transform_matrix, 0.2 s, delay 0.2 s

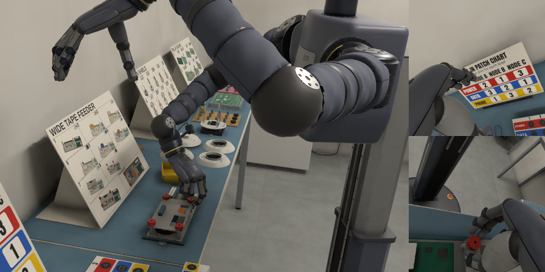R 341 -151 50, 0 0 -100, -73 69 0, 24, tips 15 27 124, 24 67 125, 6 67 125, -10 41 60, -22 40 55. L 560 253 503, 0 0 -100, -100 0 0, 96, tips 15 12 123, 21 -106 124, 4 -106 125, -13 -107 122, -28 -104 102. Base. Camera 475 1068 699, -12 -93 -35, -99 10 7
right matrix: -0.686 -0.728 -0.004 0.341 -0.728 0.686 -0.005 -0.151 0.006 -0.001 -1.000 0.050; gripper: 0.024; thumb: 0.015 0.027 0.124; index: 0.024 0.067 0.125; middle: 0.006 0.067 0.125; ring: -0.010 0.041 0.060; little: -0.022 0.040 0.055
left matrix: 0.000 -1.000 -0.001 0.560 -1.000 0.000 0.000 0.253 0.000 0.001 -1.000 0.503; gripper: 0.096; thumb: 0.015 0.012 0.123; index: 0.021 -0.106 0.124; middle: 0.004 -0.106 0.125; ring: -0.013 -0.107 0.122; little: -0.028 -0.104 0.102
base: 0.000 0.000 0.000

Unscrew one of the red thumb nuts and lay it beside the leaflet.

right matrix: -1.000 0.010 0.000 0.340 0.010 1.000 0.000 -0.151 0.000 0.000 -1.000 0.050; gripper: 0.026; thumb: 0.015 0.026 0.125; index: 0.024 0.066 0.125; ring: -0.010 0.039 0.064; little: -0.022 0.039 0.059
left matrix: 0.000 -1.000 0.002 0.560 -1.000 0.000 0.000 0.254 0.000 -0.002 -1.000 0.503
